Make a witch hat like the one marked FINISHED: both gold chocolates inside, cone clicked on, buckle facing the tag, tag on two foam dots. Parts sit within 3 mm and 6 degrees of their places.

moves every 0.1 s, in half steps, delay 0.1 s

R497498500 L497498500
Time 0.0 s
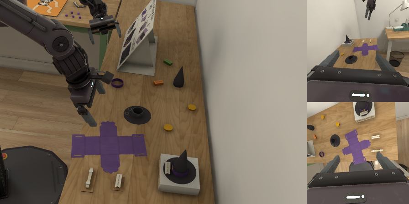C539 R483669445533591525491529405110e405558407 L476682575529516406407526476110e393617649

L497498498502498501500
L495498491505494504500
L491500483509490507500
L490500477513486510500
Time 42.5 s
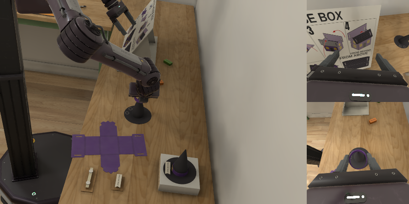C539 R518708517496575566600500506053e470608439 L500691621567571477467500405110e403609686

R494536536
R495554519
R498568506
R499570502
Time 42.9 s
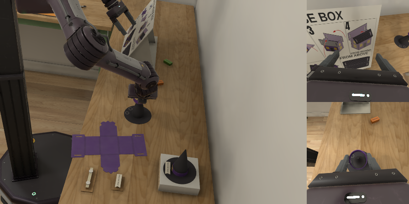C539 R518718524496576565600500506053e473615442 L500691621567571477467500405110e403609686

R498556499
R498542499
R498528499
R497520500
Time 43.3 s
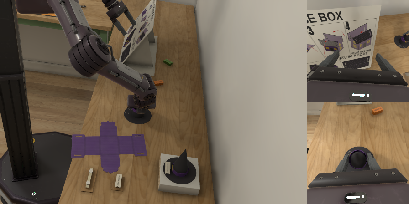C539 R518730524496575565600500506053e475624447 L500691621567571477467500405110e403609686

R497518500
R497524500
R498524499500500500506
R499520502500500500506
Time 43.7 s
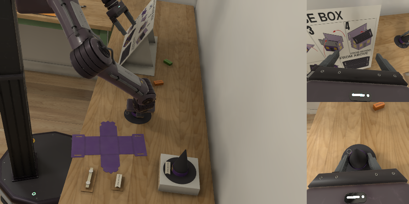C539 R518734524496576565600500506055e476627449 L500691621567571477467500405110e403609686

R499510502500500500506
R498502499500500500513
R498498499
hold
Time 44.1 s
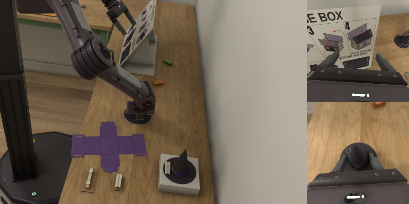C539 R518737524496576565600500506065e476629450 L500691621567571477467500405110e403609686

hold
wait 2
R498490486
R499480469
R501470450
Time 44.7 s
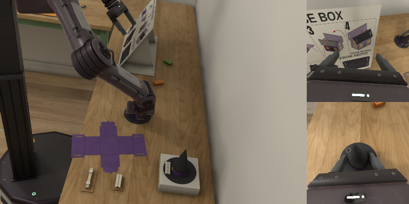C539 R518736523496576565600500506069e476628449 L500691621567571477467500405110e403609686

R500464439500504500500
R492464433500510500500
R483468435501518498460
R476474440501526498460
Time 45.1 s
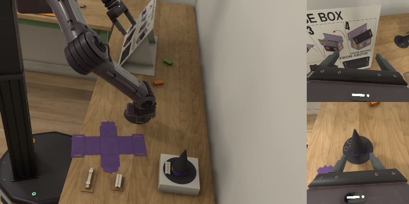C539 R518729510498576565600500502069e472619443 L500691621567571477467500406110e403609686

R470480445503532500460
R468486447503534500500
R468488447503536500460
R468488447501536498473
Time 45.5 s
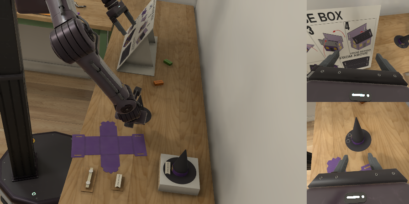C539 R512725497513575565598500480051e465606436 L500691621567571477467500405110e403609686

R468488447501536498500
R468492447501536498500
R467494445501536498500
R467494445501536498500
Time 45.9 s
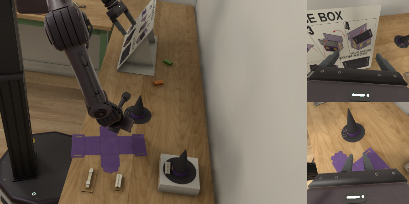C539 R505723485531574559589500454024e463598434 L500691621567571477467500405110e403609686

R467496445501536498500
R467498445501536498500
R467500445501536498500
R467502445502536497500
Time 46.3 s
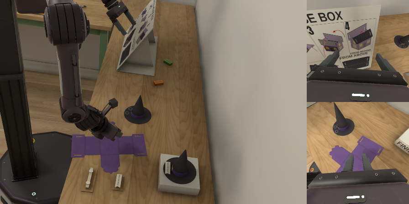C539 R499722474545574551575500434024e462596434 L500691621567571477467500406110e403609686

R467502445502536497500
R467502445501538498500
R468504444498536499500
R467508445500536497500
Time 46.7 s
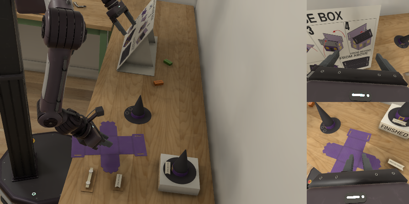C539 R492723462558572537554500416024e461599434 L500691621567571477467500406110e403609686

R466510447500536497500
R465510444501536498500
R465510444501536498500
R470510451500534497500
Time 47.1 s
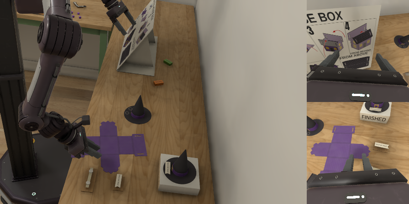C539 R484725448567572518525500403024e458605434 L500691621567571477467500406110e403609686

R472510458498528499500
R479508468498520499500
R486506479498514499500
R492502491500508500500
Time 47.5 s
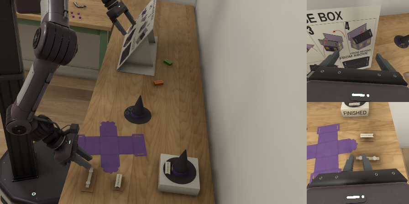C539 R478727438570571503504500400024e456610434 L500691621567571477467500406110e403609686

R496500499
hold
hold
R504506501
R512516502
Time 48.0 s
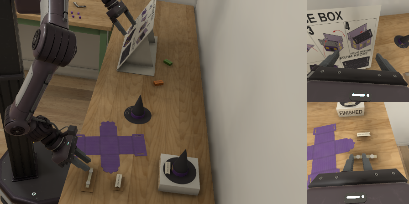C539 R477728437571571500500500400024e455611434 L500691621567571477467500405110e403609686

R516520502499498502500
R517520501
R510516500
R502512501500500500497
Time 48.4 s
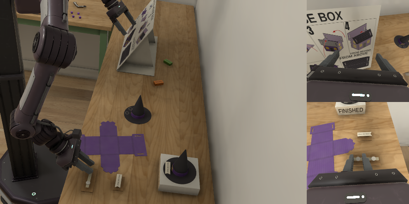C539 R481732437570571501501500400024e455613434 L500691621567571477467500406110e403609686

R499506502500500500496
R497502500
R497500500
R497500500500500500497
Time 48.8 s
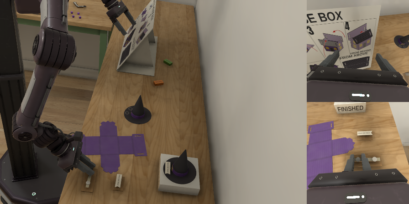C539 R481734437570572501501500400020e455614435 L500691621567571477467500405110e403609686

hold
R498500499500500500497
hold
R498500499500500500497
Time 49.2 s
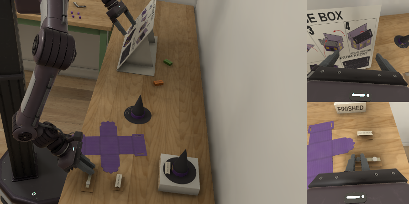C539 R481734437570571501501500400015e455614435 L500691621567571477467500405110e403609686

hold
hold
R498486506
R494472513500502500500
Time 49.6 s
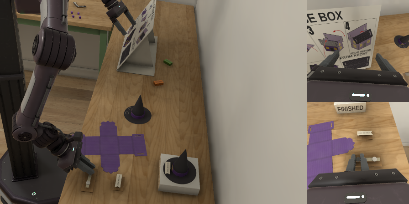C539 R481734437570572501501500400013e455614435 L500691621567571477467500405110e403609686

R488468534498506499500
R482470558500510500500
R482470578500512500500
R483472589500514500500
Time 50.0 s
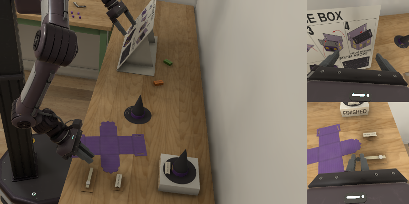C539 R479727446570572497496500400013e456610434 L500691621567571477467500405110e403609686

R486476594501514498500e499528507
R492480596501516498500
R500484597500516500500
R504488595500516500500e472562516
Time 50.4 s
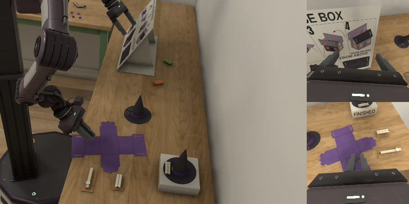C539 R477722467569572489484500401013e455615435 L500691621567571477467500405110e403609686

R511492593500516497500e458572520
R513494590498516499500e436576526
R520498590500516500500e412580537
R526502590500516500500e395586555
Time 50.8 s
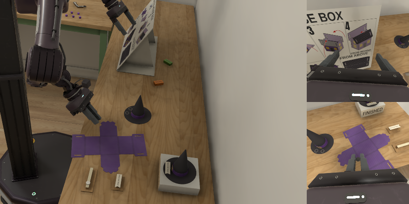C539 R479721486567572481474500404013e446631440 L500690621567571477467500405110e403609686

R533506587500516497500e399592578
R538510584500516497500e413590600
R545514585500516500500e427584618
R548518584500516500500e440572634
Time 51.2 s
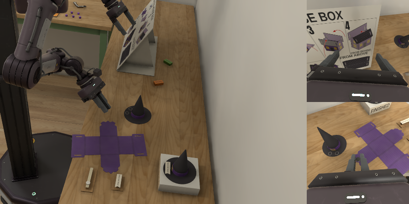C539 R488723507564571471460499408013e425650457 L500691621567571477467500405110e403609686

R552522580501514498500e456558642
R554526574501514498500e473544642
R550526563502514501500e488532634
R544524553502512501500e508520609
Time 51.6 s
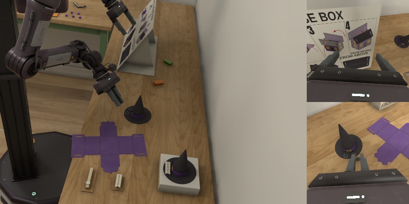C539 R500729524560571464449499414013e415664488 L500691621567571477467500405110e403609686

R534520540501508498500e521514573
R526514526501504498500
R513508513
hold
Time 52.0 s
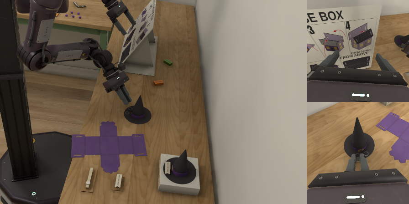C539 R507733532558571461445499417013e418667505 L500691621567571477467500405110e403609686

hold
hold
hold
R500500497
R501500496
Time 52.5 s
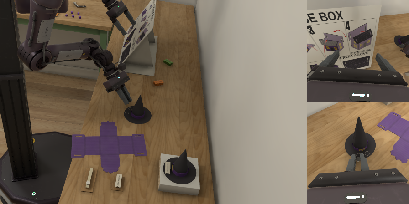C539 R507733532558571461445500417013e419667506 L500691621567571477467500405110e403609686

hold
hold
R506504489500502500500
R514510483
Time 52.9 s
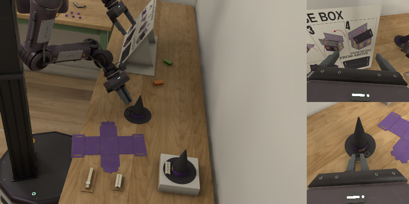C539 R507733532558571461445500417013e419667505 L500691621567571477467500405110e403609686

R515516484502502501500
R513518487
R508516493
R502512497501500498500
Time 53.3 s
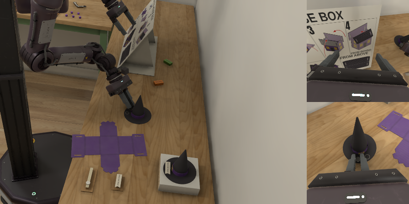C539 R510736529557572461444500417013e421668505 L500691621567571477467500405110e403609686

hold
R497502498500500500508
hold
hold
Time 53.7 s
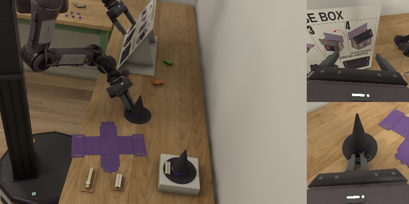C539 R511738529558572461444500417013e421668505 L500691621567571477467500405110e403609686

hold
hold
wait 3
R490488503
R481474505
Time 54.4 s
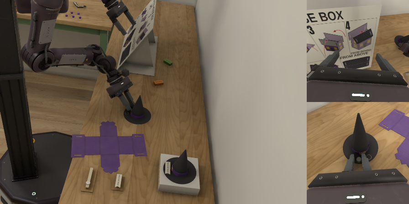C539 R511738529558572461444500417021e421668505 L500691621567571477467500405110e403609686

R479468494500502500500
R480470474500504500504
R478474447500508500500e468488479
R477474423500512500500e455482477
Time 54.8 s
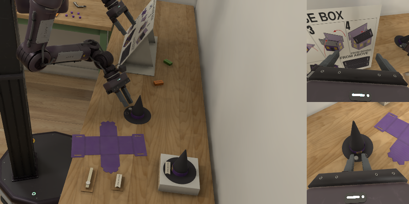C539 R507732528557572460443500418021e417667503 L500691621567571477467500406110e403609686

R475476406501514498500e456480462
R471476398498514499500
R471478395498514499500
R473482396500514500500
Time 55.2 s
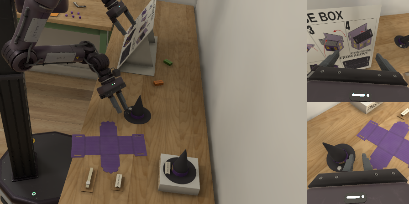C539 R502727511554572456436500423025e408662494 L500691621567571477467500406110e403609686

R473486396500514500500
R471490395500514500500
R469492394500514500500
R469494394500516500500
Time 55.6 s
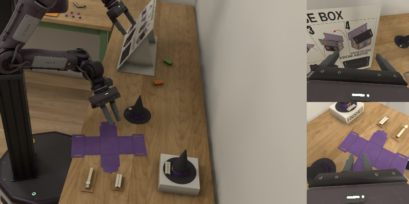C539 R495723486548572449427500431025e401655481 L500691621567571477467500406110e403609686

R470498397500516500500
R470502397500514500500
R470504397500514500500
R470506397498514499500
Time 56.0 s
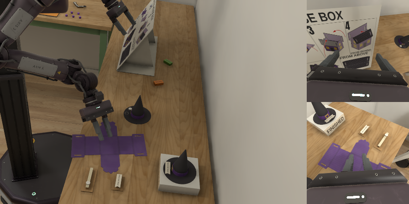C539 R489723463542572444420500440025e396645470 L500691621567571477467500406110e403609686

R470510397498514499500e478466485
R471514398500514500500e479474494
R473514409500514500500
R475514422500512500500
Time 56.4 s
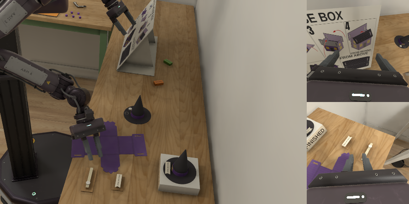C539 R483725443536571440415500448025e391637466 L500691621567571477467500406110e403609686

R481512441500508500500
R488508460500504500500
R495502481500502500500
R497500495
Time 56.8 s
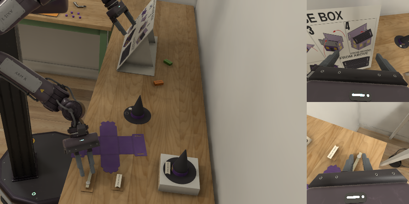C539 R478728426531571437411500455025e390636465 L500691621567571477467500405110e403609686

hold
hold
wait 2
R499498502
hold
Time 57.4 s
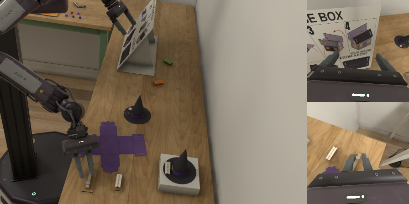C539 R478728426531571437411500455025e390636465 L500691621567571477467500406110e403609686

hold
hold
R502508494
R504516488501500498500
R506520487
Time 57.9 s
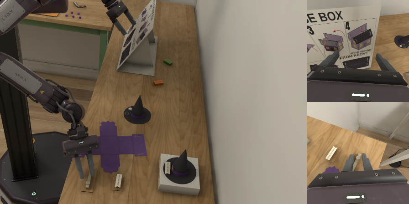C539 R479729425531571437411500455025e391636465 L500691621567571477467500405110e403609686

R504520488
R503518492
R500512497500500500497
R497506500500500500496
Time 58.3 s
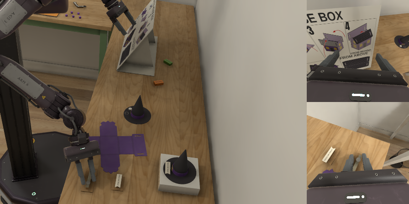C539 R480733423532572438411501455025e393639465 L500691621567571477467500406110e403609686

hold
R498500499
R498500499500500500497
hold
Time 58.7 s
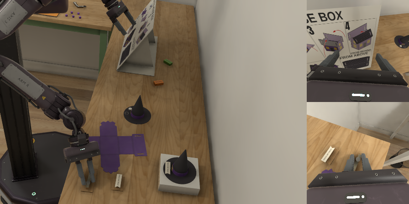C539 R480734423531572438411500455018e394639465 L500691621567571477467500405110e403609686

R500500500500500500497
hold
R498498499500500500497
hold
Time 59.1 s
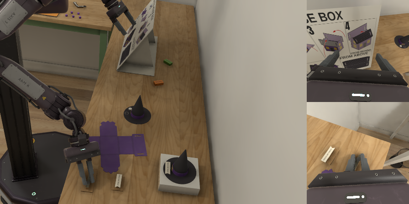C539 R480734423531572438410500455013e394640465 L500691621567571477467500405110e403609686

hold
R497500500
R497500500500500500497
R497500500500500500496
R500492503500500500508
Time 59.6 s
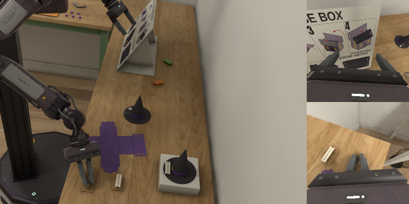C539 R480734423531572438411500455013e394639465 L500691621567571477467500405110e403609686

R502478507500498500500
R514468521500494500500
R529468544501486498500
R541470564500478497500
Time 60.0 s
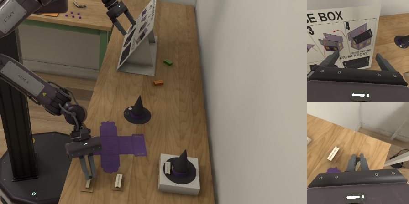C539 R482729427534572439412500452012e393638464 L500691621567571477467500405110e403609686

R548470581498472499500e509498489
R549472590500470500500
R545476595500470500500
R540482598500470500500
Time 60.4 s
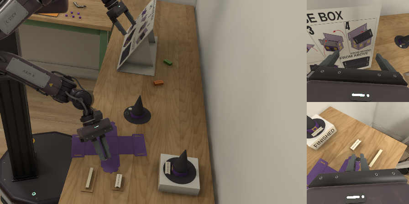C539 R493723445546571447424500435013e394637461 L500691621567571477467500405110e403609686

R536488600500468500500
R531492602500468500500
R527494604501468498500e519522505
R523500606501468498500e518526512
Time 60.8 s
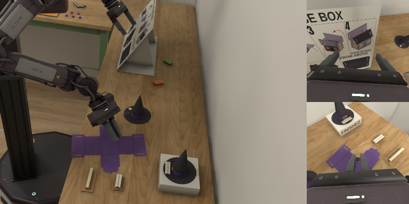C539 R500721465556571458439500420013e399639459 L500691621567571477467500405110e403609686

R518506606500468500500e520528513
R513512605500468500500
R508516606501470498500
R503520605501470498500
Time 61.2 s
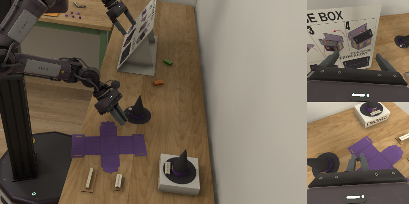C539 R505722491565571474463500407013e404646462 L500691621567571477467500405110e403609686

R499526604500470500500
R494528597502472501500
R491528585502476501500
R490524567500480500500
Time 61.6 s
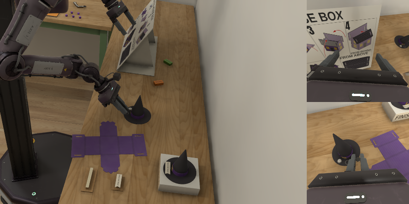C539 R505728514569571489484500401013e408652468 L500691621567571477467500405110e403609686

R493518548500486500500e503512518
R496510527502492501500
hold
hold
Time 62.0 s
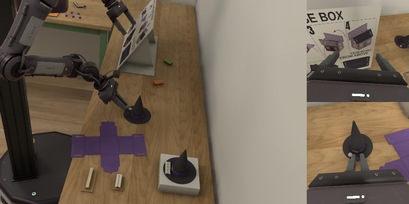C539 R504732523570571495493500400013e410655472 L500691621567571477467500405110e403609686

hold
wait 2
R498500496
hold
hold
